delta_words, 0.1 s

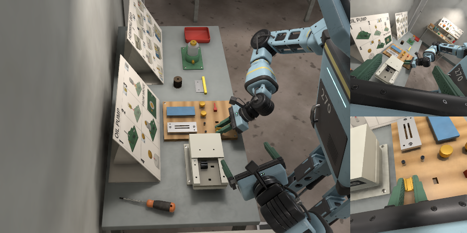R 213 1176 975, -72 69 -4, -5 1 100, 19. L 206 788 566, -20 32 93, 92 -27 29, 110. Base. Camera 1193, 2 75 66, 100 -3 0

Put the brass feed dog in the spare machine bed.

R up 20 close 19 L right 0 B500500500
